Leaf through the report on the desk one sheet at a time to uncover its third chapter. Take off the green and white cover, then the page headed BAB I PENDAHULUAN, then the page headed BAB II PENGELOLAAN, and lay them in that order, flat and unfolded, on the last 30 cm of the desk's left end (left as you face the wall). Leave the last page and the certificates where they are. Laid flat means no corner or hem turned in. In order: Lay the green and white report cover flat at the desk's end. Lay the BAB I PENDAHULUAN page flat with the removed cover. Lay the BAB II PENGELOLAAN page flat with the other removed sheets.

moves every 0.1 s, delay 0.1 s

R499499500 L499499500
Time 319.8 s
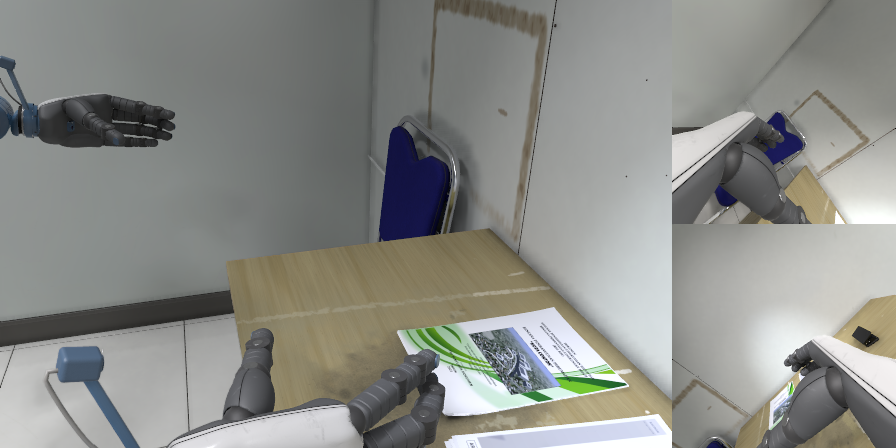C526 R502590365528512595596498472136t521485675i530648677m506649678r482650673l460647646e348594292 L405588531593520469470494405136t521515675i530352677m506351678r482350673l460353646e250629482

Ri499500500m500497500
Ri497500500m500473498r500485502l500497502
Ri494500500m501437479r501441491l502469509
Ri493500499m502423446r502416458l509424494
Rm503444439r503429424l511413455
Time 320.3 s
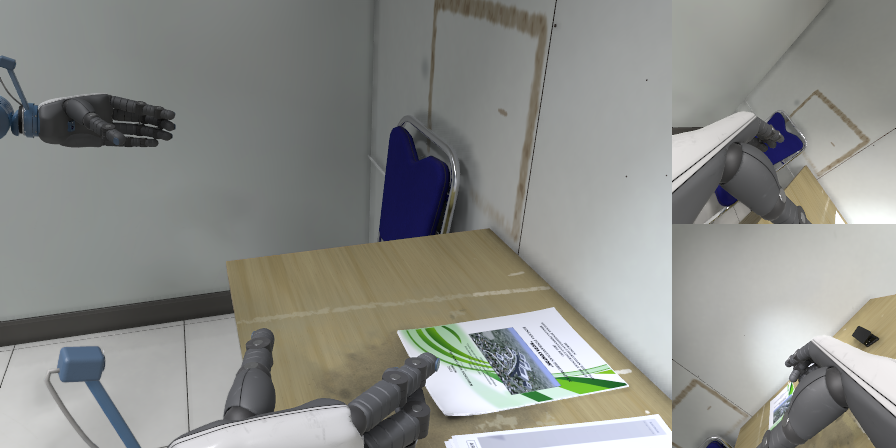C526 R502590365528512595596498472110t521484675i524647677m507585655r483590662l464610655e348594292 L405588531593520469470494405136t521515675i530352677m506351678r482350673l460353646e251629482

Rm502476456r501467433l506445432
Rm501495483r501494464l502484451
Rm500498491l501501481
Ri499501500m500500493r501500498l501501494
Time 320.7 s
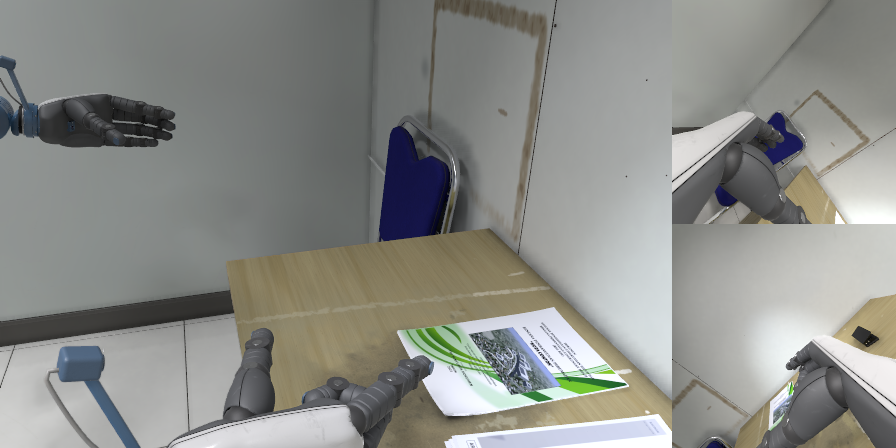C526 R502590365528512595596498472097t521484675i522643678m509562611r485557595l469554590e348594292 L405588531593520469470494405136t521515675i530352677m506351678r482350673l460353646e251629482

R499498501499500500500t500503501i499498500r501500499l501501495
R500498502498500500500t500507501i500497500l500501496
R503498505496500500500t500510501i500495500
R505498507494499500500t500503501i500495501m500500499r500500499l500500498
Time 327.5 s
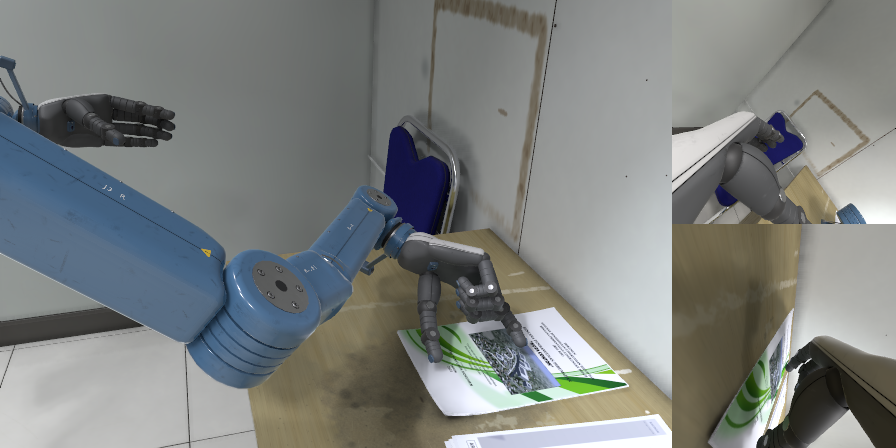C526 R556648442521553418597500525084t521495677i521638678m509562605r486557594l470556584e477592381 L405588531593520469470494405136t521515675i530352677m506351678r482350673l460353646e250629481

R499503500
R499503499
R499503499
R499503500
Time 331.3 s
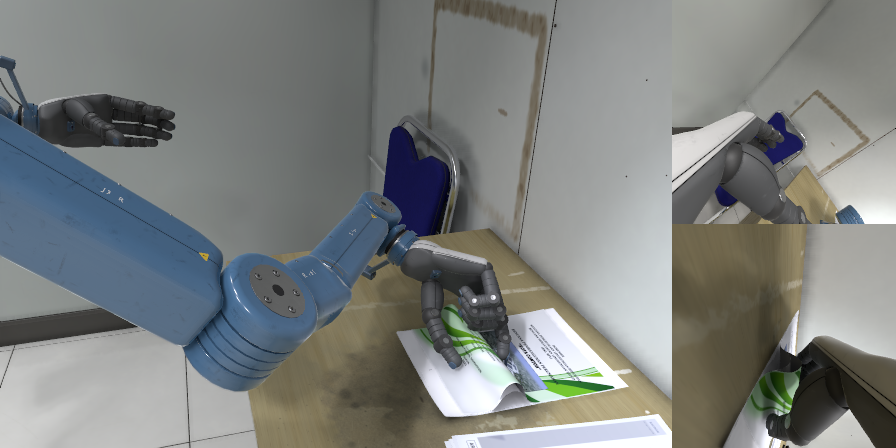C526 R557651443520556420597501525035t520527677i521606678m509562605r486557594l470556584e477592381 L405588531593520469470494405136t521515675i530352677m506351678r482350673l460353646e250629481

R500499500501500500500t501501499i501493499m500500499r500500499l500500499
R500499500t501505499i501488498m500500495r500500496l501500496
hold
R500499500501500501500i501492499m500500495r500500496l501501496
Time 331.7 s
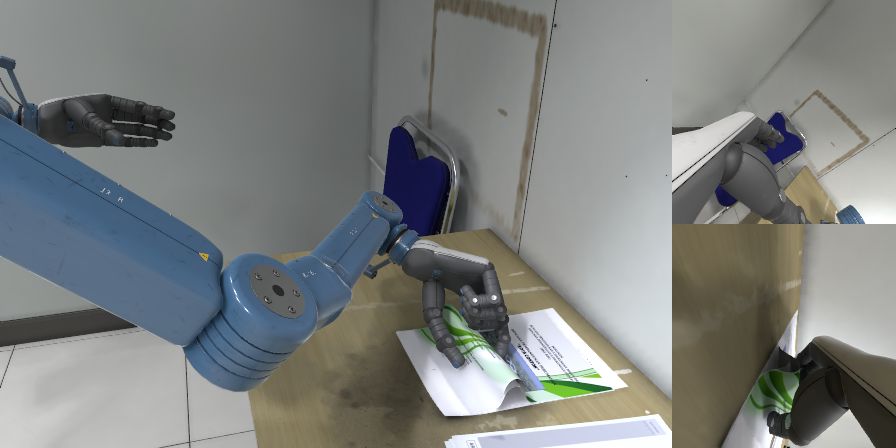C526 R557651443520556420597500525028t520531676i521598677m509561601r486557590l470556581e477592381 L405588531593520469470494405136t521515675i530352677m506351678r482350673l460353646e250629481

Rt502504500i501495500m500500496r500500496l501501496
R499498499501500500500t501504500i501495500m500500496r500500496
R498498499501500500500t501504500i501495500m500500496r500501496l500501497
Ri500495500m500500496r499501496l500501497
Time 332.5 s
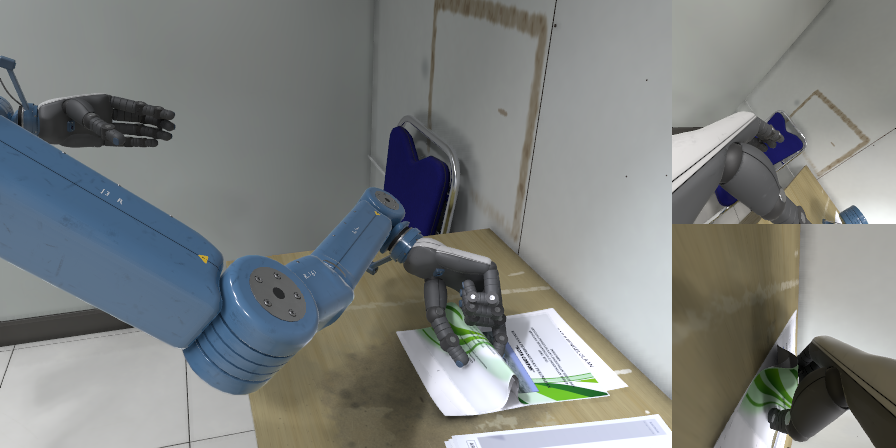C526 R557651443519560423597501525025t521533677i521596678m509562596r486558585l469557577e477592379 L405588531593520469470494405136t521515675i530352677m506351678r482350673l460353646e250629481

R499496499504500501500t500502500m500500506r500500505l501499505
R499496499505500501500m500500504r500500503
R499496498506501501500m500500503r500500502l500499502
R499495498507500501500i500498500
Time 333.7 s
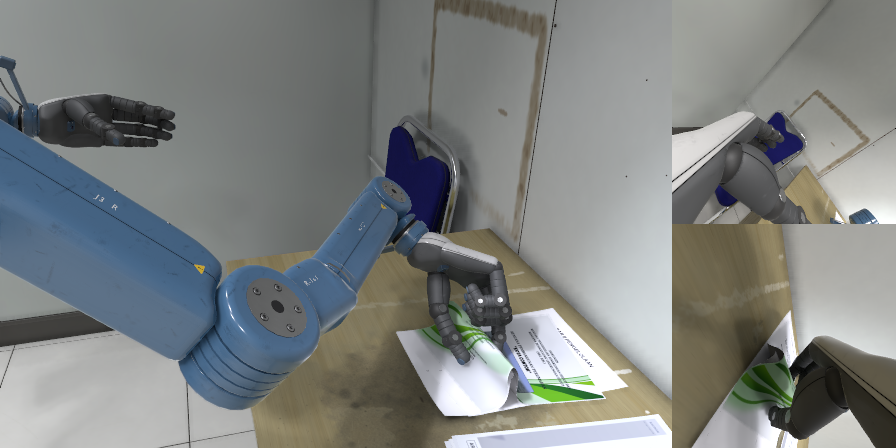C526 R557649443517570431597501525018t521537676i522591678m509561603r486557592l470555583e478591373 L405588531593520469470494405136t521515675i530352677m506351678r482350673l460353646e250629481

R499485498506500501500i500499500
R499482499506500501500
R499483499506500502500
R500485499505501502500
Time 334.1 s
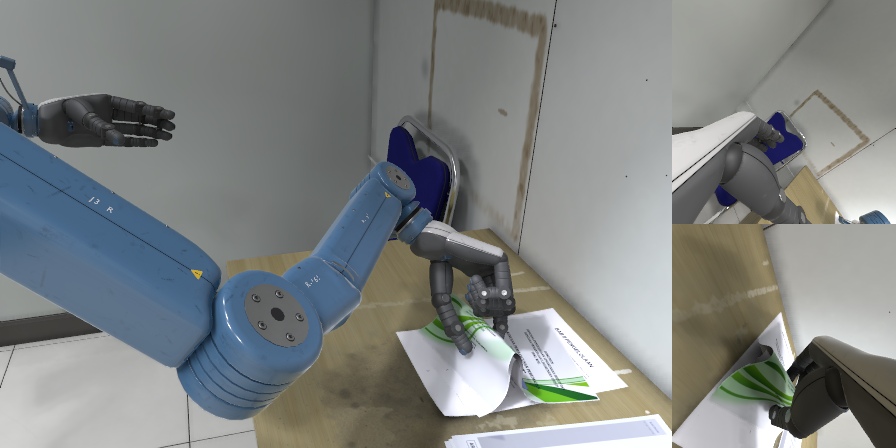C526 R557643443516577438597500525017t521538677i522590678m509561603r486557592l470555583e479590368 L405588531593520469470494405136t521515675i530352677m506351678r482350673l460353646e250629481

R499488499t500501500i500499500
R499491500
R499493500
R499493500i500498500
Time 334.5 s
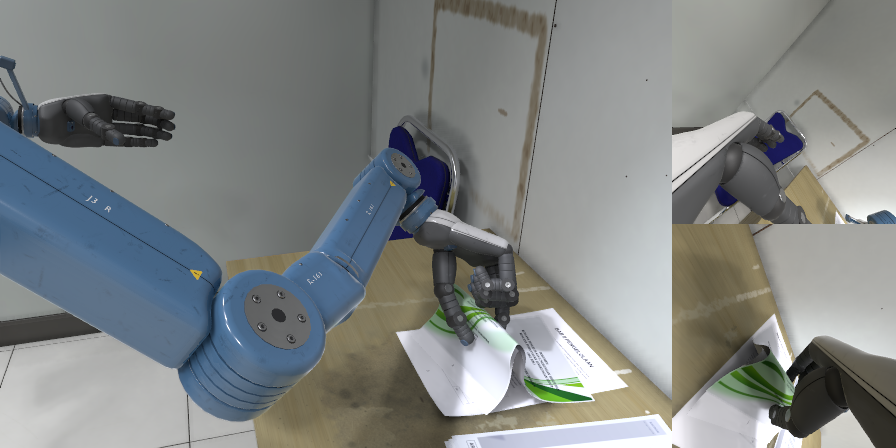C526 R557639443514579440597501525016t521538677i522590678m509561603r486557592l470555583e479588366 L405588531593520469470494405136t521515675i530352677m506351678r482350673l460353646e250629481

Rt500501500
hold
hold
R498497500t500501500i500499500
R498492500
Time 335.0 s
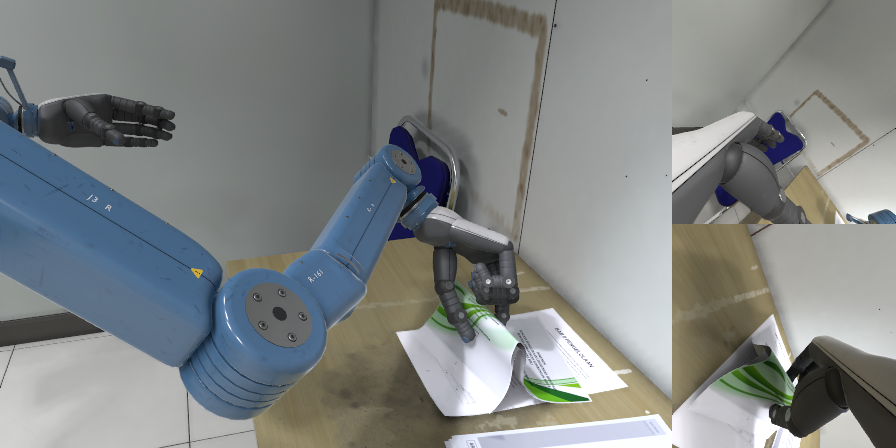C526 R557638442514579440597501524015t521539677i522589678m509561603r486557592l470555583e480588366 L405588531593520469470494405136t521515675i530352677m506351678r482350673l460353646e250629481

R499486500t500501500i500498500e504494500
R499489499t500502500
R499495499
Ri500498500
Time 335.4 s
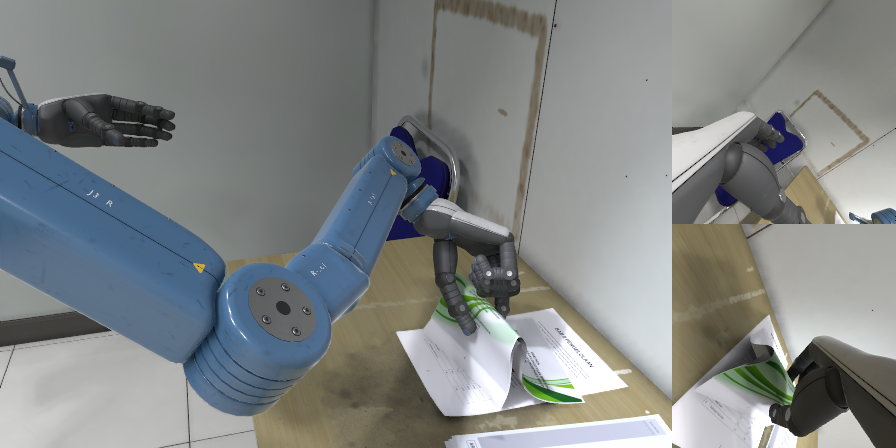C526 R557635442514579440597501525012t522541677i522587678m509561603r486557592l470555583e481586365 L405588531593520469470494405136t521515675i530352677m506351678r482350673l460353646e250629481

Rt500501500
Rt500501500
Rt500502500
R499497500t500501500i500501500m500500501r500500501l501500501
Rt499498500i499505500m500500502
R499497500t500496500i499508500r500500502l500500502
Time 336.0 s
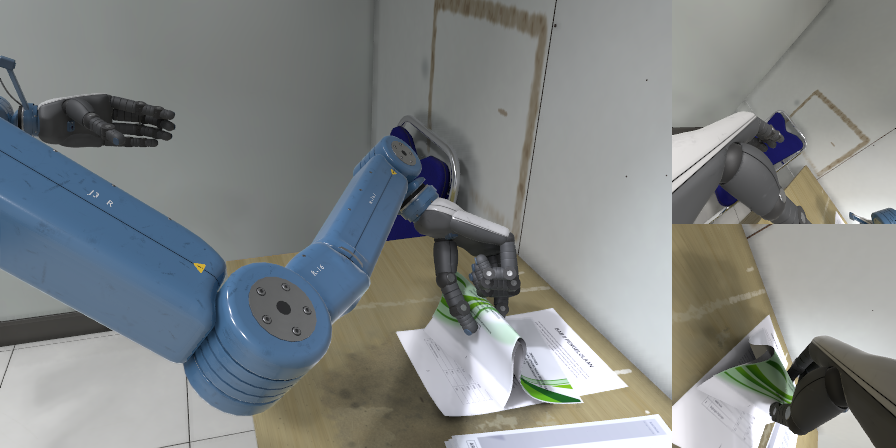C526 R557635443514579440597501524011t522542677i522587678m509562604r486557592l470555583e481586365 L405588531593520469470494405136t521515675i530352677m506351678r482350673l460353646e250629481

R499497500t500496500i499508500l500500501
hold
R498497499
R498497499
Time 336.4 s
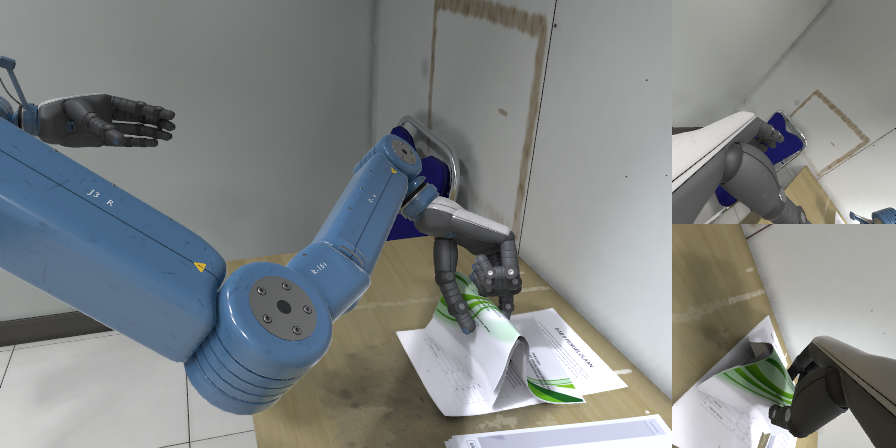C526 R557634443514579440597501525019t521538677i521595678m509562605r486557594l470555584e481586365 L405588531593520469470494405136t521515675i530352677m506351678r482350673l460353646e250629481

hold
hold
R499494500
R499490500
hold
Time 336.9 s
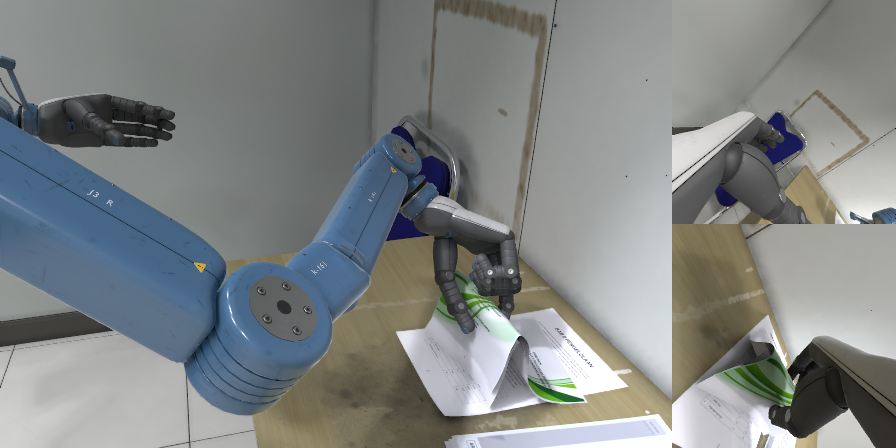C526 R557633442514579440597501525019t521538677i521595678m509562605r486557594l470555584e481585365 L405588531593520469470494405136t521515675i530352677m506351678r482350673l460353646e250629481

R498496500
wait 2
R499499500
hold
R499497500
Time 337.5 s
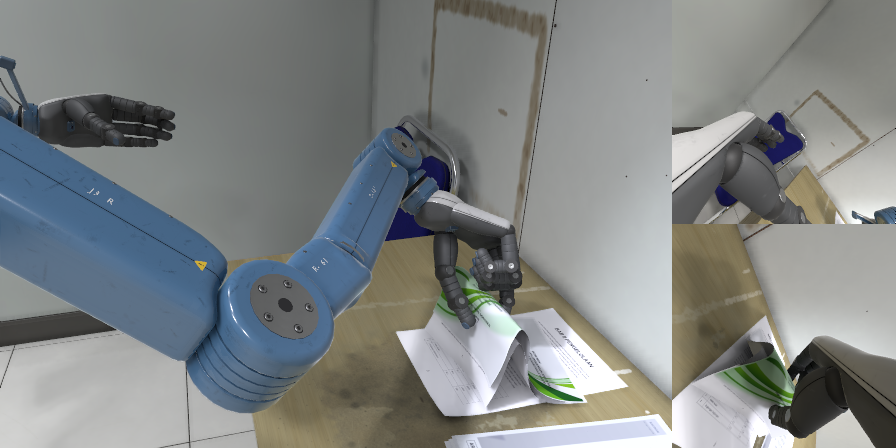C526 R557632443514579440597501524019t521538677i521595678m509562605r486557594l470555584e481585365 L405588531593520469470494405136t521515675i530352677m506351678r482350673l460353646e250629481

R499492500
R499489499
R499492499
R498496500
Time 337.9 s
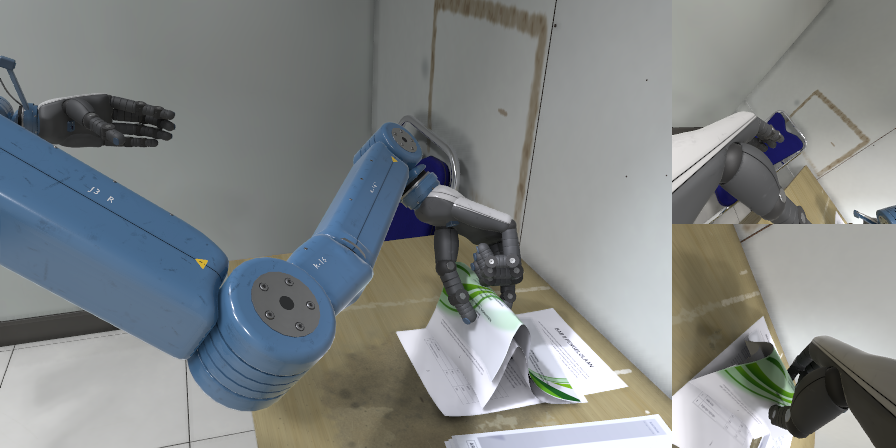C526 R557629442514579440597501525019t521538677i521595678m509562605r486557594l470555584e482584365 L405588531593520469470494405136t521515675i530352677m506351678r482350673l460353646e250629481

R498498500
hold
hold
hold
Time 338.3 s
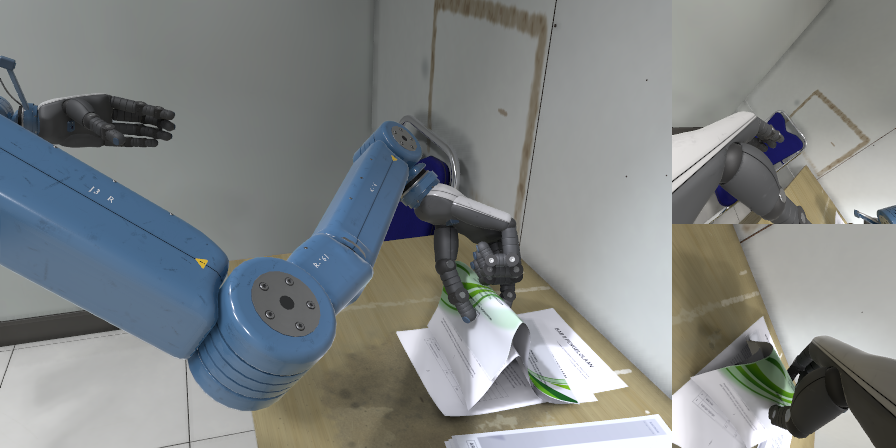C526 R557629443514579440597501525019t521538677i521595678m509562605r486557594l470555584e482584365 L405588531593520469470494405136t521515675i530352677m506351678r482350673l460353646e250629481

hold
hold
hold
hold
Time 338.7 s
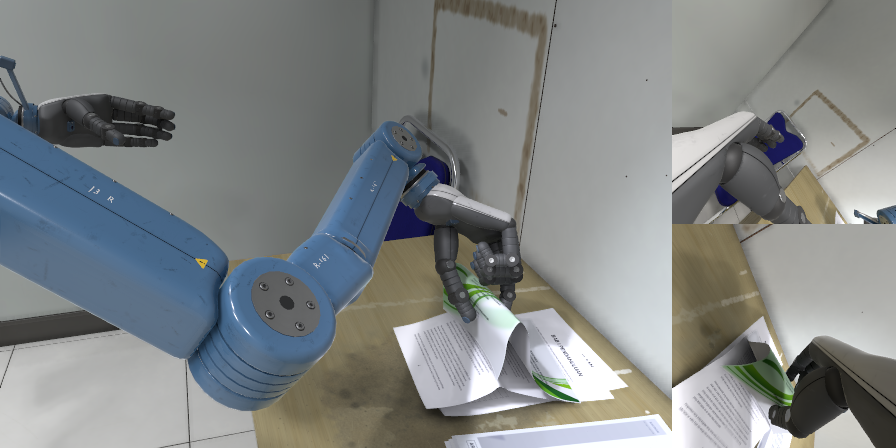C526 R557629442514579440597501524019t521538677i521595678m509562605r486557594l470555584e482584365 L405588531593520469470494405136t521515675i530352677m506351678r482350673l460353646e250629481

hold
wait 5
Rt500503500i500498500
R499498500i500497500
R499497500
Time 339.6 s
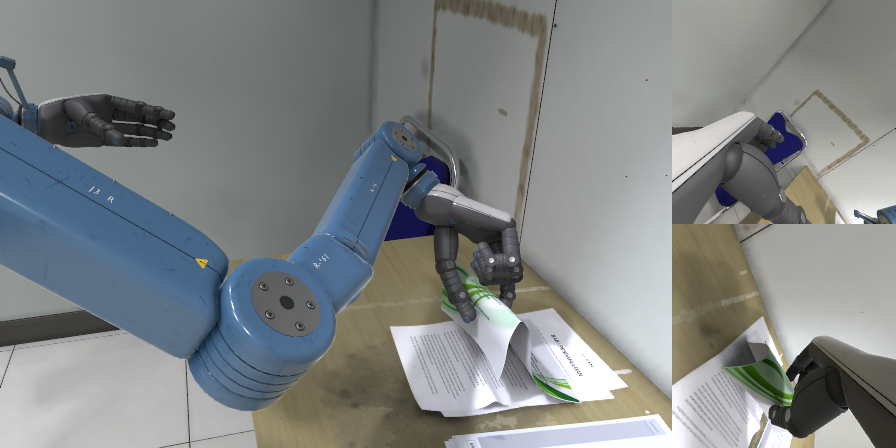C526 R557629443514579440597501524018t522539677i522594679m509562605r486557594l470555584e482584365 L405588531593520469470494405136t521515675i530352677m506351678r482350673l460353646e250629481

hold
R499497500
R499496499
R499495499
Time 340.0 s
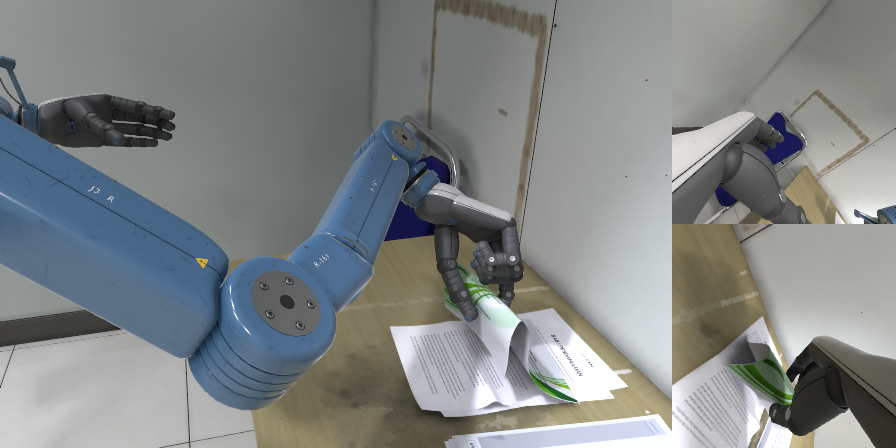C526 R557629443514579440597501525015t522541677i522593679m509562605r486557594l470555584e482584365 L405588531593520469470494405136t521515675i530352677m506351678r482350673l460353646e250629481

R498492500
R498488502
R497483506
R496479511
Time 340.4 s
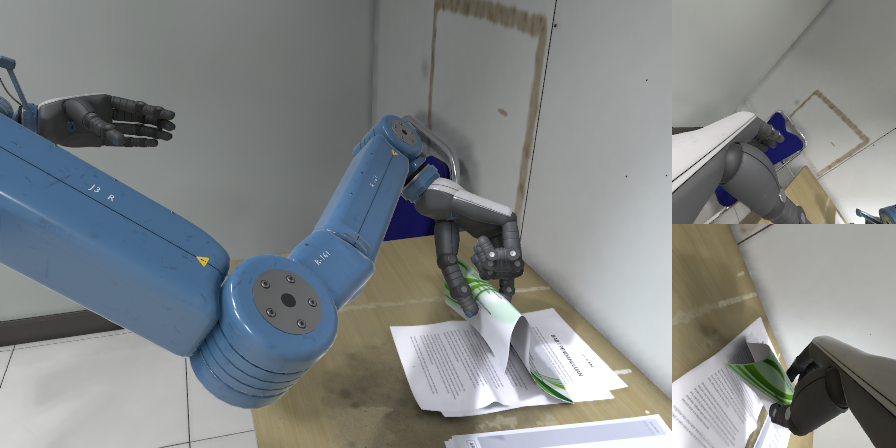C526 R557625443514579440597501525015t522541677i522593679m509562605r486557594l470555584e483583366 L405588531593520469470494405136t521515675i530352677m506351678r482350673l460353646e250629481

R495478520
R493479529
R491482538499499499500
R489485545
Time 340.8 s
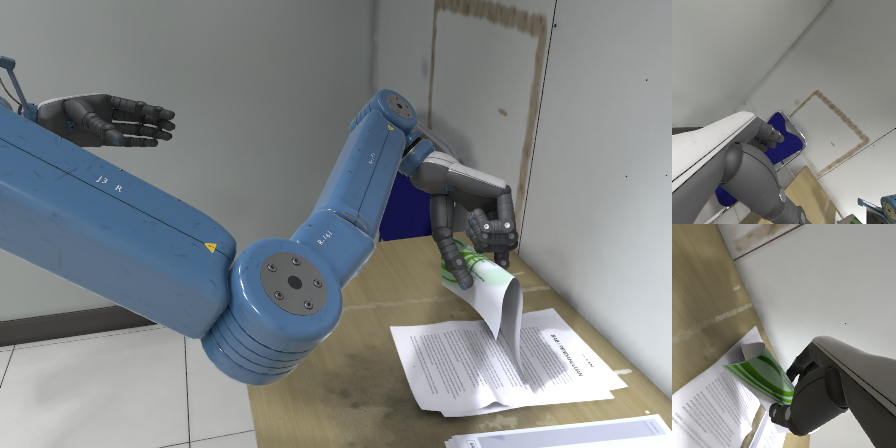C526 R555617453514579440597501525015t522541677i522593679m509562605r486557594l470555584e484583378 L405588531593520469470494405136t521515675i530352677m506351678r482350673l460353646e250629481

R488489550e498497552
R487492553499500500500e496495555
R487495554
R487498554
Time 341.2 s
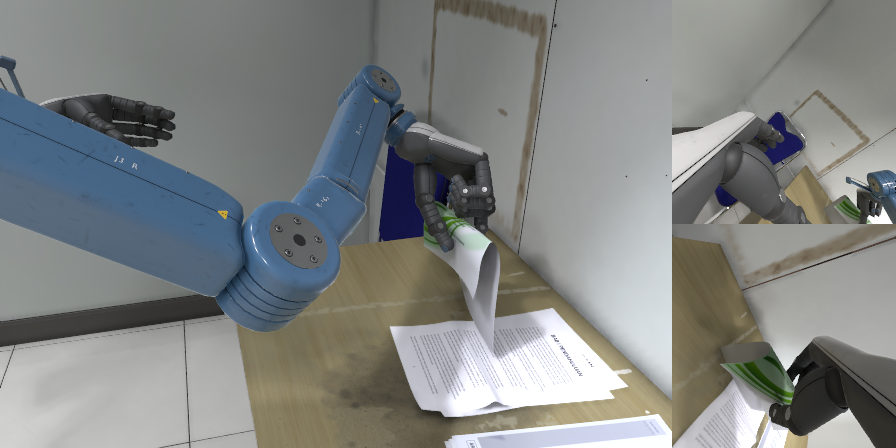C526 R550613475514578439597502525015t522541677i522593679m509562605r486557594l470555584e481581401 L405588531593520469470494405136t521515675i530352677m506351678r482350673l460353646e250629481

R488499553500499499500
R487501552
R483505549
R477510542500499499500
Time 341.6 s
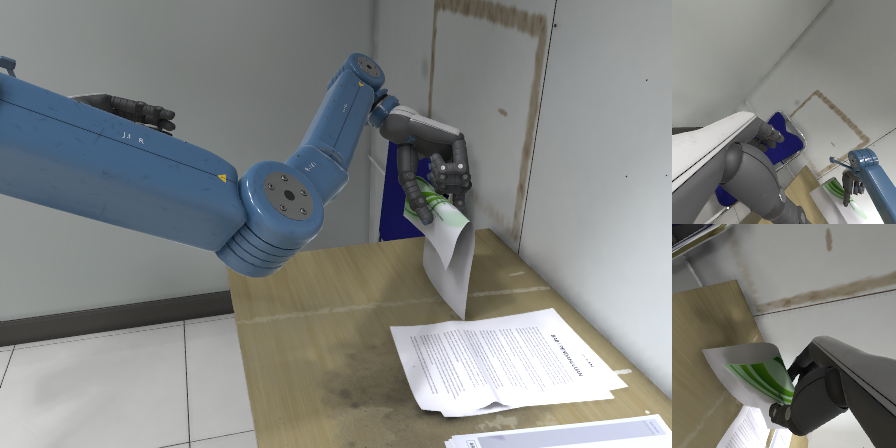C526 R545614498514577438597502525015t522541677i522593679m509562605r486557594l470555584e475578423 L405588531593520469470494405136t521515675i530352677m506351678r482350673l460353646e250629481

R467517521
R458522500e489521493
R457526488e491526483
R460526486500500500500e490524486
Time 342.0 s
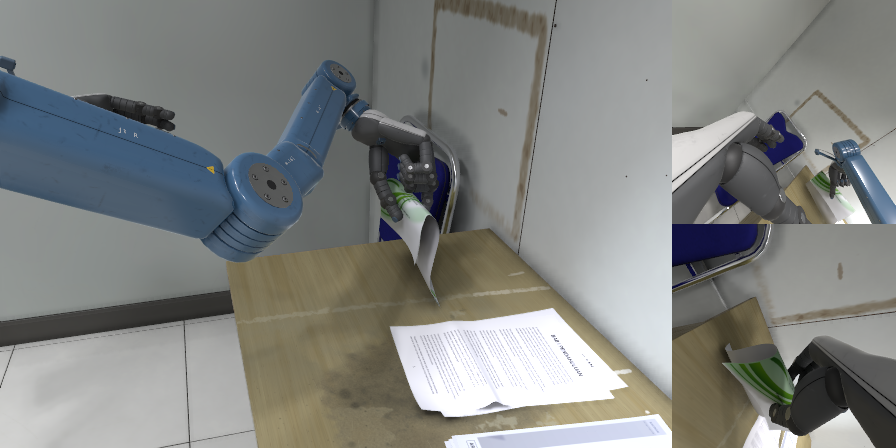C526 R529622506516577438597501526015t522541677i522592679m509561605r486557594l470555584e469585424 L405588531593519469470494405136t521515675i530352677m506351678r482350673l460353646e250629481

R466526489
R472523492
R478520493
R484516494499500500500
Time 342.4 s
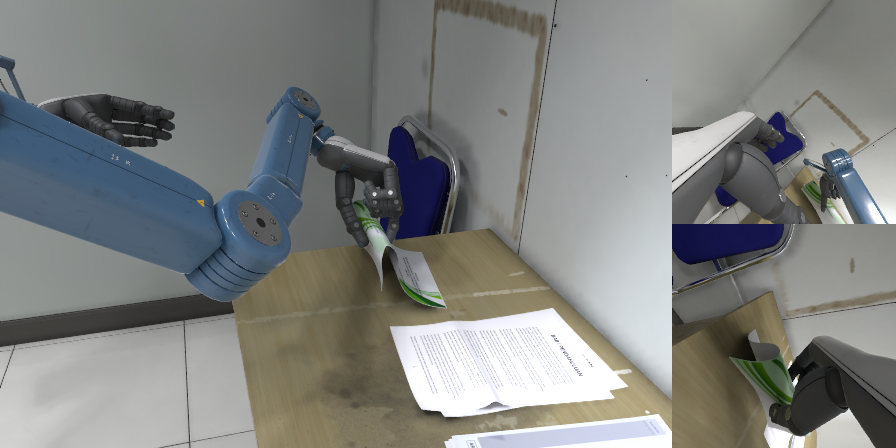C526 R516632502516577438597500526015t522541677i522592679m509561605r486557594l470555584e465593419 L405588531593520469470494405136t521515675i530352677m506351678r482350673l460353646e250629481

R490510496
R494507497
hold
R499500499
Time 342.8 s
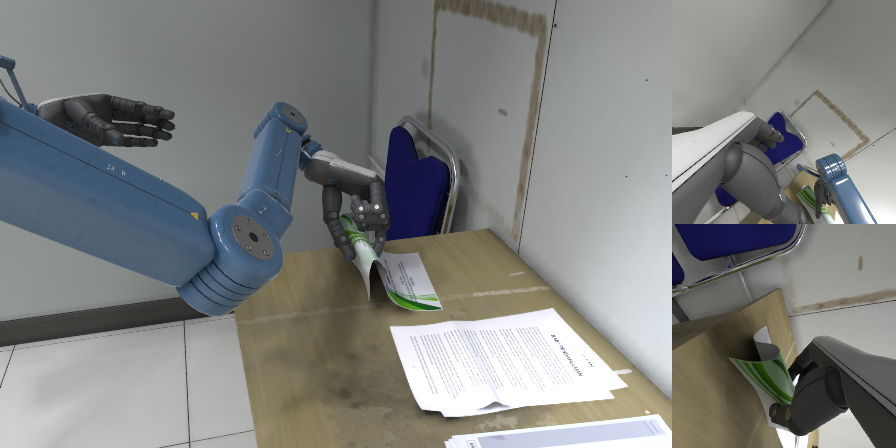C526 R512637500517576438597500526015t522541677i522592679m509562605r486557594l470555584e464596418 L405588531593520469470494405136t521515675i530352677m506351678r482350673l460353646e250629481

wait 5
R500499499
hold
hold
hold
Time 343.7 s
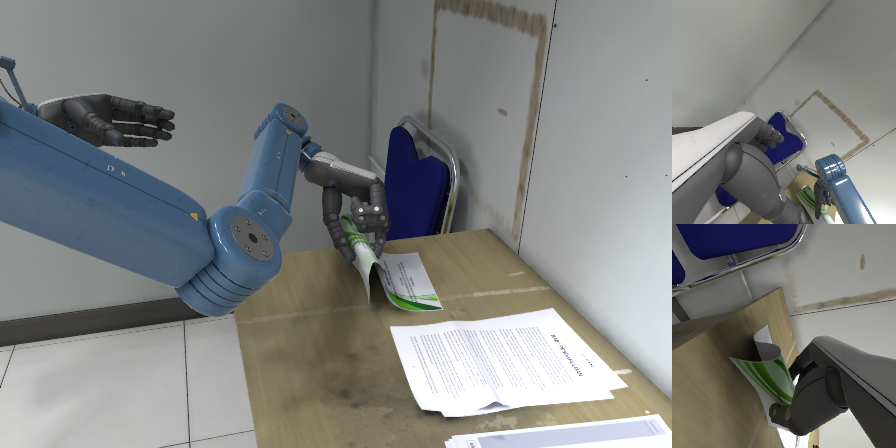C526 R512637500516576438597501526015t522541677i522592679m509562605r486557594l470555584e464596418 L405588531593520469470494405136t521515675i530352677m506351678r482350673l460353646e250629481

R502503500t500497500i500502500
R505508500t500494500i500506500
R507510501t500491500i500509500
R508508501t500490500i500511500
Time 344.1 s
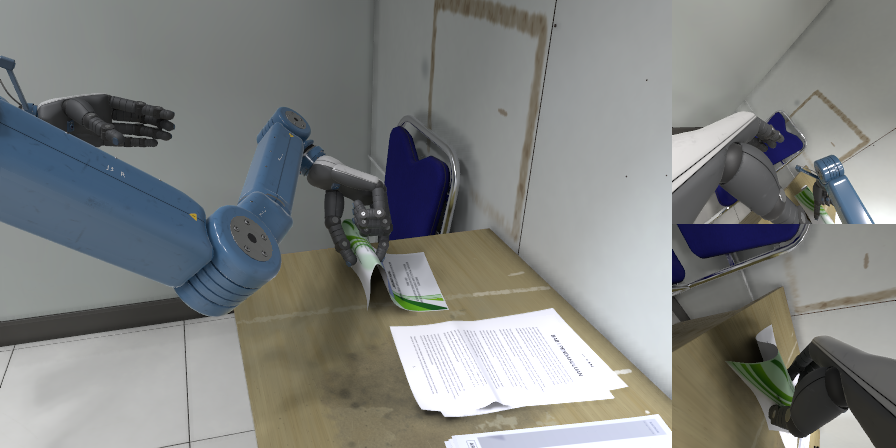C526 R514640501516576437597501526023t521535677i522598679m509562605r486557594l470555584e463596419 L405588531593520469470494405136t521515675i530352677m506351678r482350673l460353646e250629481

R507506501t500489500i500511500
R506504501t500489500i500511500
R503502501t500488500i499511500
R502500500t500488500i500511500
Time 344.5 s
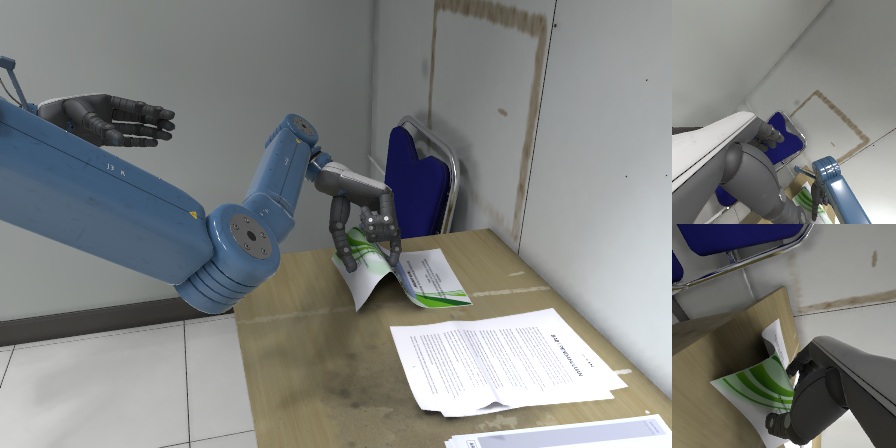C526 R517643501516576437597501525044t521522677i522612679m509562605r486557594l470555584e463595420 L405588531593520469470494405136t521515675i530352677m506351678r482350673l460353646e250629481

Rt500488500i500511500
R500498499t500489499i500511499
R499497500t500489499i500511499
R500495500t500489500i500511500
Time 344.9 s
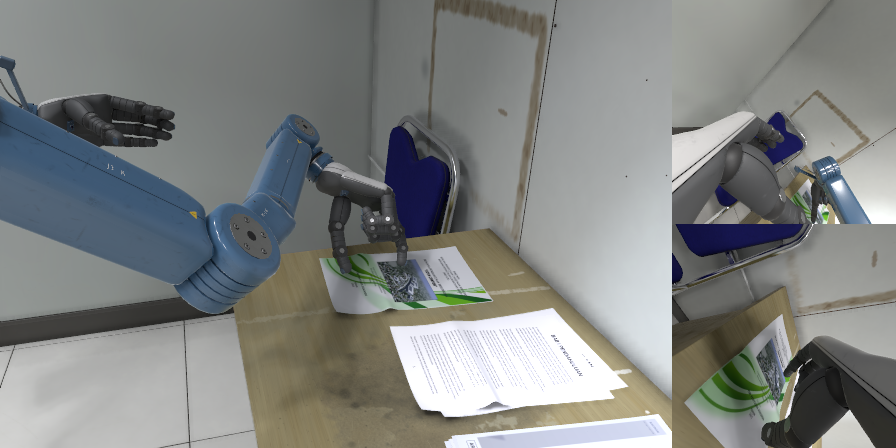C526 R518643501516576438597501526065t521508676i521626678m509562605r486557594l470555584e463595420 L405588531593520469470494405136t521515675i530352677m506351678r482350673l460353646e250629481

R502491499t500489500i500511500
R505487496t500491500i500508500
R510484488499501500500
R515483480498501500500i500502500
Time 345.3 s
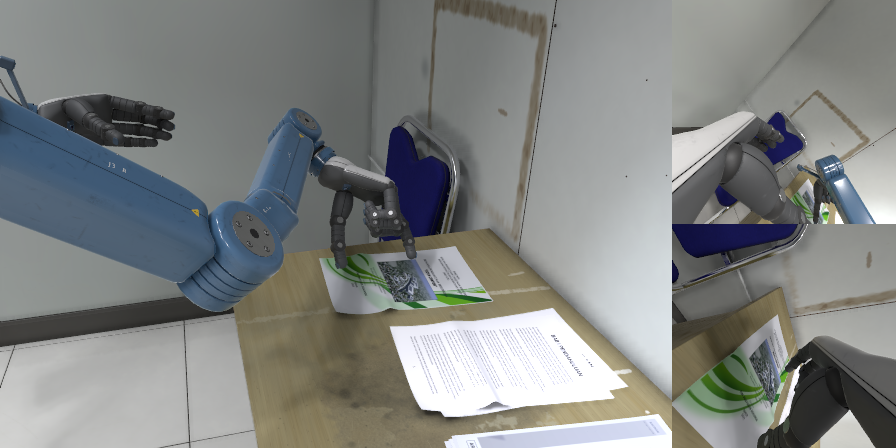C526 R520638500516576437597500525083t521495676i521638678m509562605r486557594l470555584e465594418 L405588531593520469470494405136t521515675i530352677m506351678r482350673l460353646e250629481

R520485469497501500500e515492481
R523489461496501500500e517492474
R526493455495502500500
R526497453495503499500
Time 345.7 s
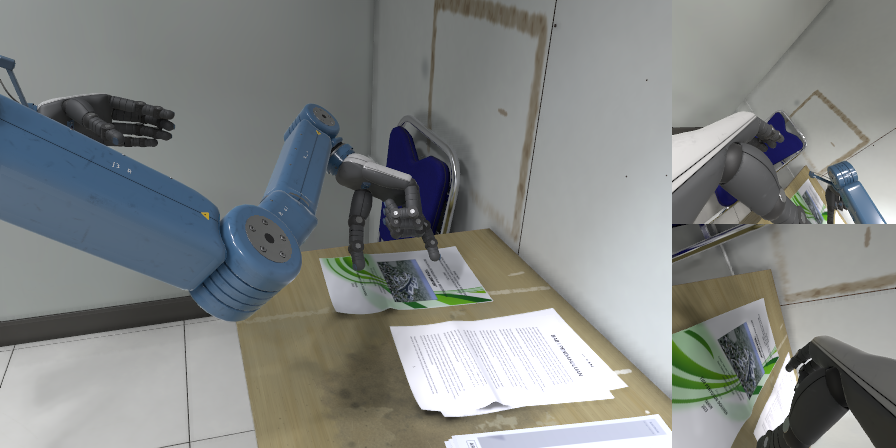C526 R530633484516573433597501524084t521495676i521638678m509562605r486557594l470555584e472591407 L405588531593520469470494405136t521515675i530352677m506351678r482350673l460353646e250629481

R525500452494503499500
R524504452493502499500
R523507452492503499500
R523511453492503498500e507496477
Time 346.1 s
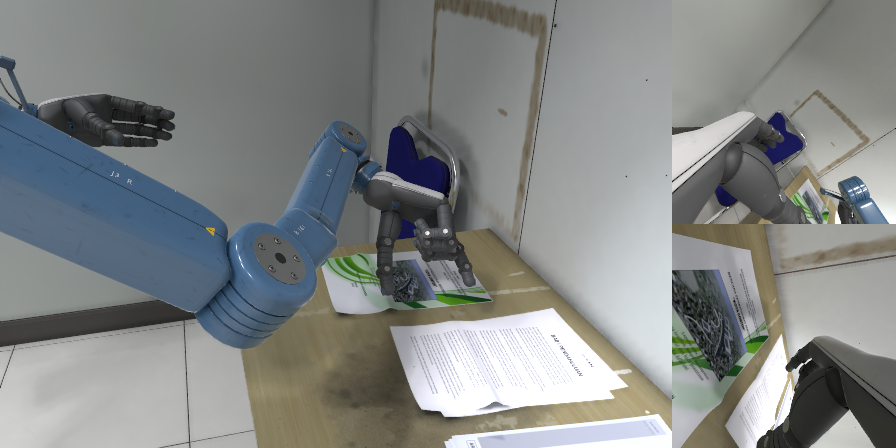C526 R542635463514565426598502520084t521495676i521638678m509562605r486557594l470555584e477590393 L405588531593520469470494405136t521515675i530352677m506351678r482350673l460353646e250629481

R521515457492503498500e505497481
R518518461492503499500e502499486
R513521470493502499500
R509521480495501498500
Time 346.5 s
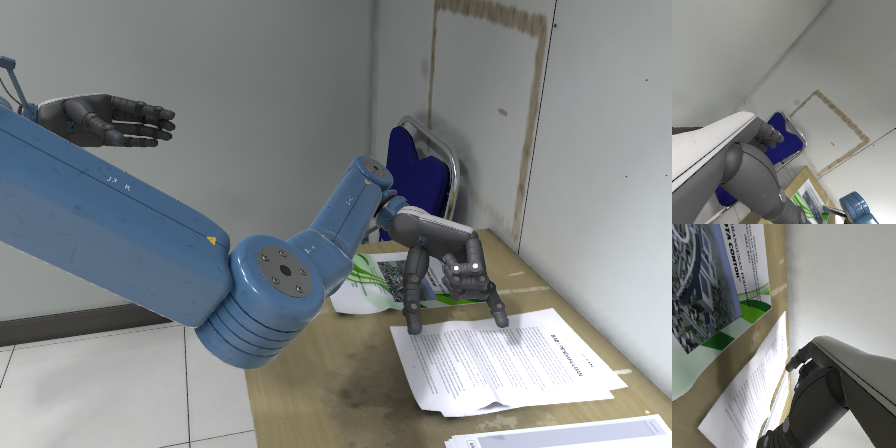C526 R550642446511556418599502515084t521495676i521638678m509562605r486557594l470555584e478590385 L405588531593520469470494405136t521515675i530352677m506351678r482350673l460353646e250629481

R503517491497501498500
R500511497498501499500
hold
R499500500
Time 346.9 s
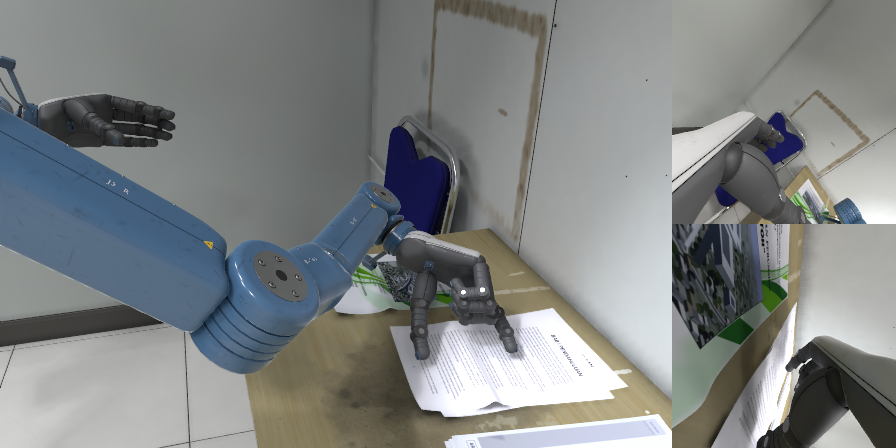C526 R552648443511553416599502514084t521495676i521638678m509562605r486557594l470555584e477591387 L405588531593520469470494405136t521515675i530352677m506351678r482350673l460353646e250629481

hold
hold
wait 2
R498498501
hold
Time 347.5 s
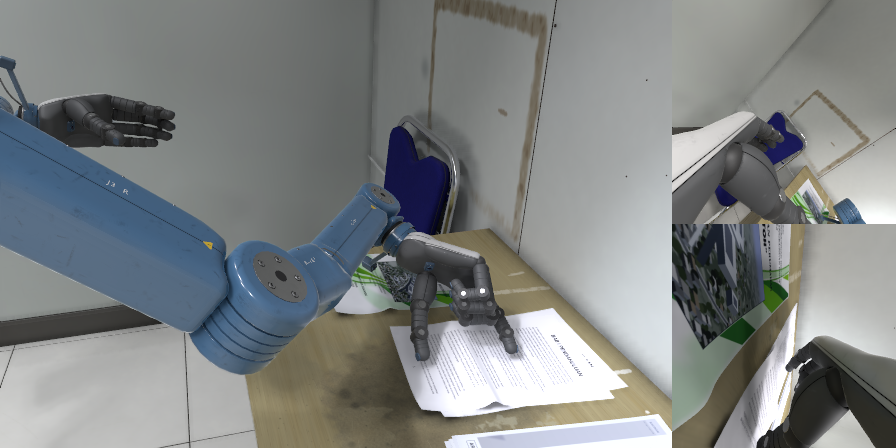C526 R552648443511553416599501514084t521495676i521638678m509562605r486557594l470555584e477592387 L405588531593520469470494405136t521515675i530352677m506351678r482350673l460353646e250629481

hold
hold
R499502500
R499505500
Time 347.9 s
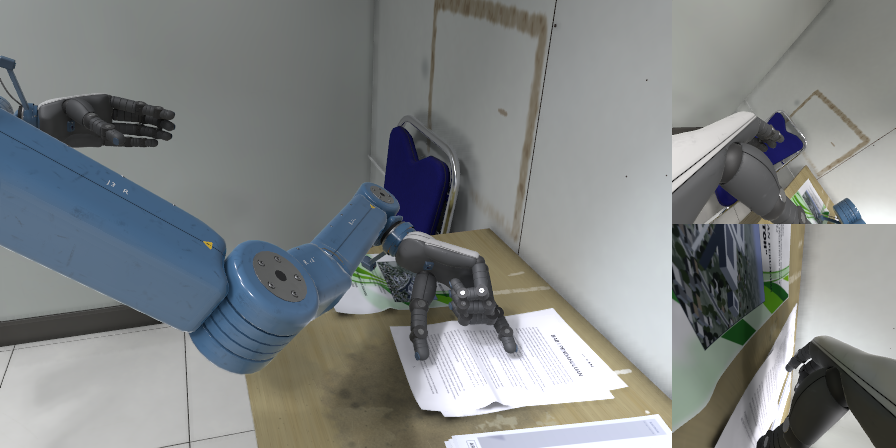C526 R552649443511553416599501514084t521495676i521638678m509562605r486557594l470555584e477592387 L405588531593520469470494405136t521515675i530352677m506351678r482350673l460353646e250629481

R498506500
R498504500
hold
hold
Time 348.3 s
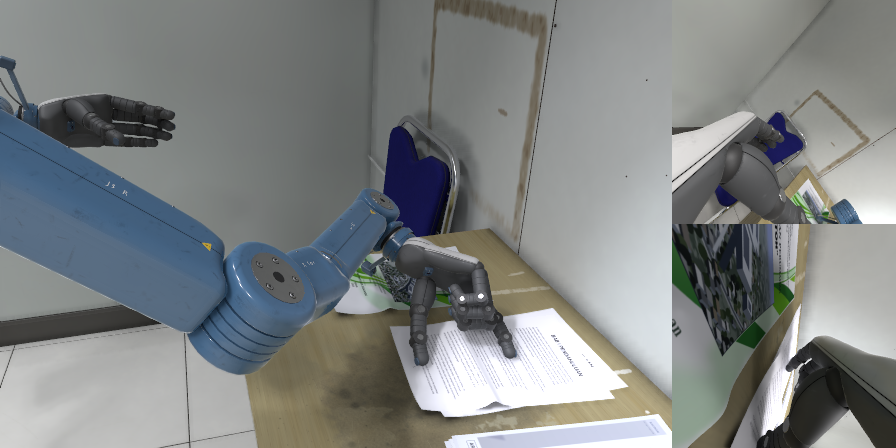C526 R552651443511553416599501514084t521495676i521638678m509562605r486557594l470555584e476592388 L405588531593520469470494405136t521515675i530352677m506351678r482350673l460353646e250629481

R499500499
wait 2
R499500500
R499500500500500499500
Ri502500500
R498500499t502500501
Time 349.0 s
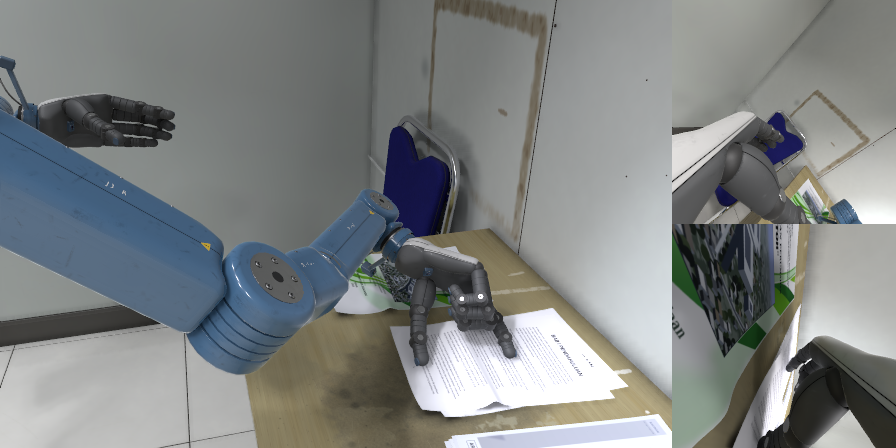C526 R552651443512553416599500514084t520494676i521638678m509562605r486557594l470555584e476593388 L405588531593520469470494405136t521515675i530352677m506351678r482350673l460353646e250629481

Rt503500501
hold
Rt503501500i501497500
Rt502504500i500494500
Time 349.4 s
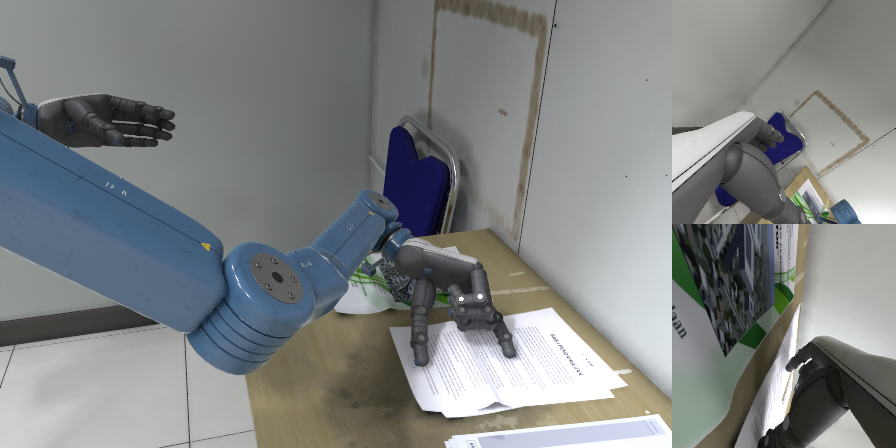C526 R552651443512553416599500514084t520495677i521638678m509562605r486557594l470555584e476593388 L405588531593520469470494405136t521515675i530352677m506351678r482350673l460353646e250629481

Rt502508500i500491501
R499500499501499500500t502511500i500488501
Rt502512500i501487500
R499499499501500500500t502511500i501489500
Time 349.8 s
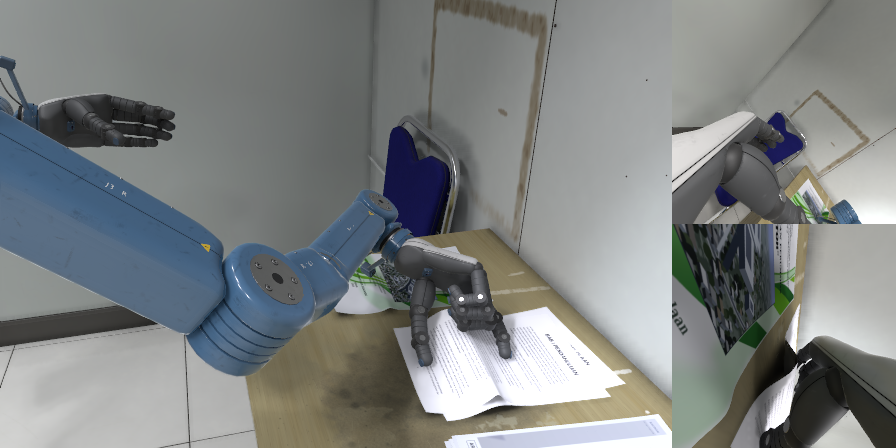C526 R552651443512554416599500515072t519502677i520629678m509562605r486557594l470555584e476593387 L405588531593520469470494405136t521515675i530352677m506351678r482350673l460353646e250629481

Rt502511500i501490500
R500499500501500500500t502512500i501490500
Rt502511500i501488500
R500499499501500501500t502511500i501488500
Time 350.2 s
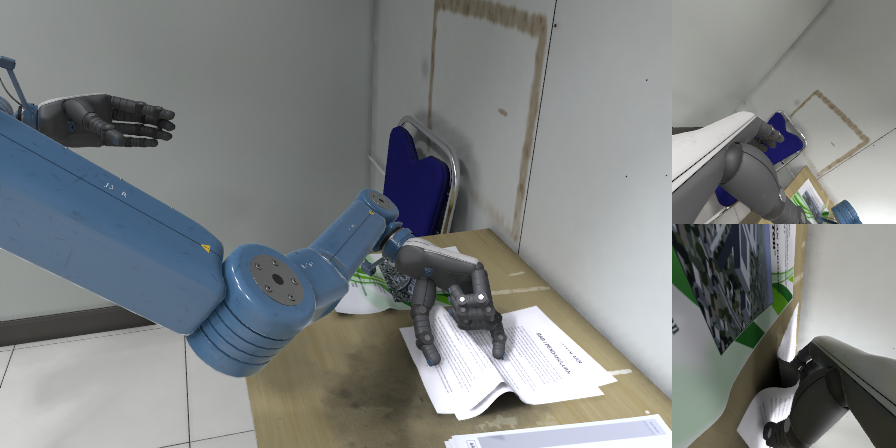C526 R552651443512554417599500514052t520516676i521616678m509562605r486557594l470555584e476593387 L405588531593520469470494405136t521515675i530352677m506351678r482350673l460353646e250629481

R500499499t501511500i500488500
R500499500501500500500t501510500i500488500
R500499500t501510500i500495500
R500499499501500500500i501495500
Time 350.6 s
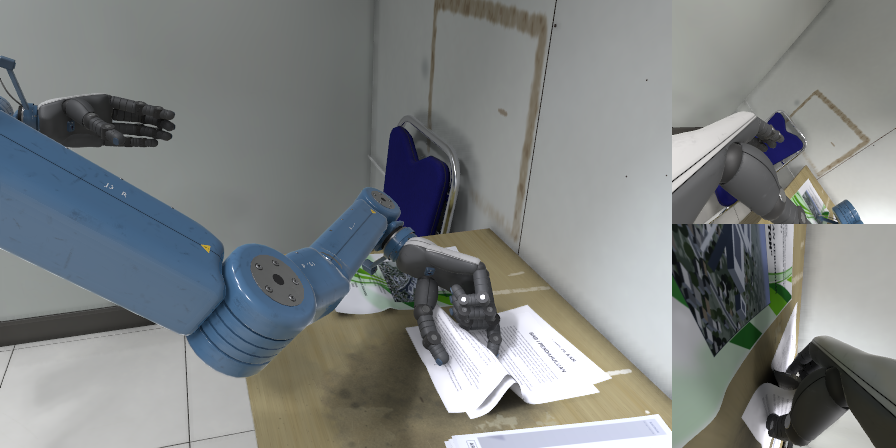C526 R552651444512555418599501514035t520527676i521604678m509561605r486557594l470555584e476592386 L405588531593520469470494405136t521515675i530352677m506351678r482350673l460353646e250629481

R500499499t502501500i501496500
R500499499501500500500t502504499i502491499m500500497r500500496l501501497
R500499500t501505499i501489498m500500495l501501496
R500499500501500500500t501506499r500500496
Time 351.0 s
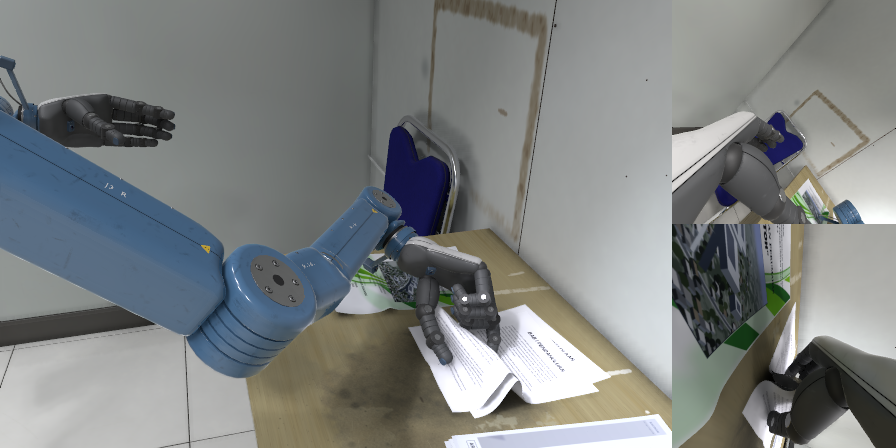C526 R553651443512556418599500514028t521531676i522599677m509561602r486557591l470556582e476592386 L405588531593520469470494405136t521515675i530352677m506351678r482350673l460353646e250629481

R500499499t501505500m500500495r500500496l501501496
R500499499501500500500t501504500i500496500m500500496r500500496
R499498499m500500496r500501496l501501497
R499498499t501503500i500497500m500500496r500501496l500501497
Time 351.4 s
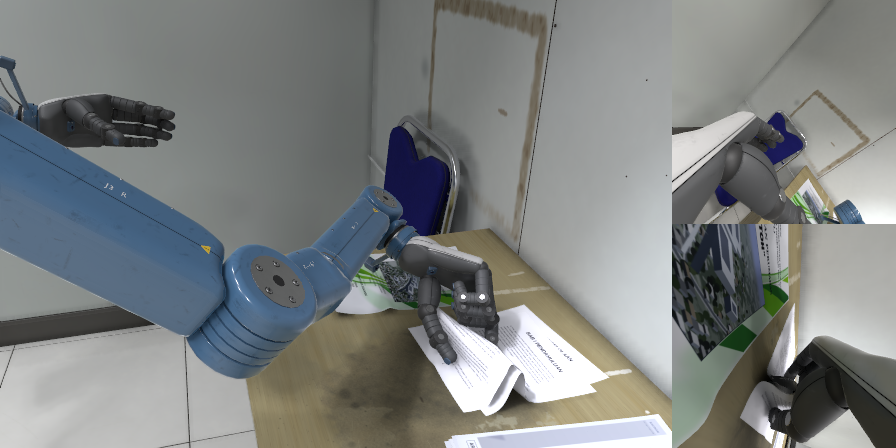C526 R553651444512557419599500514022t521535676i522594677m509561596r486558586l470557578e476592386 L405588531593520469470494405136t521515675i530352677m506351678r482350673l460353646e250629481

R499498499501500500500m500500496r499501496l500501497
R499497499502500501500t501498501i500502501m500501499r499501498l500500499
R499497499502500501500m499501504r499500503l500499503
R499497499503500500500i500501501m499500507r500500506l501498505
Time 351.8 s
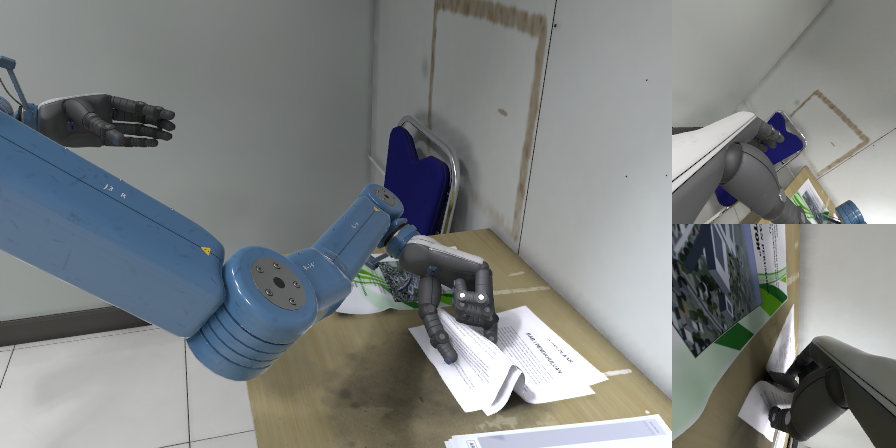C526 R553651443511559420599501514023t521534677i522595678m509562594r486558584l469558576e477592384 L405588531593520469470494405136t521515675i530352677m506351678r482350673l460353646e250629481

R499497499503500500500t501500500m500500507r500499506l501498505
R499496499504500500500i500498500m500500505r500500504l501499504
R499496499505500500500t500501500m500500504r500500503
R499496499506501501500t500501500r500500502
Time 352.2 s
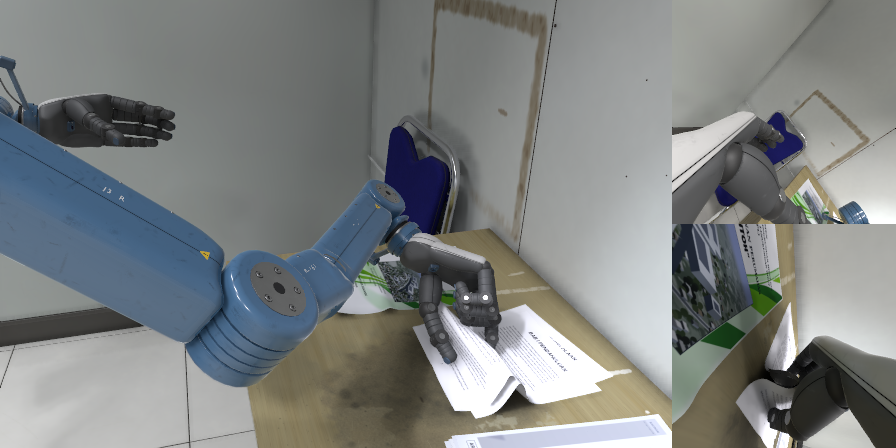C526 R553650443511564424599500515023t521533677i522595678m509562602r486558591l470556582e477592381 L405588531593520469470494405136t521515675i530352677m506351678r482350673l460353646e250629481

R499496498507501501500l500500501
R499496499505500501500
R499497499502500500500t500501500
hold
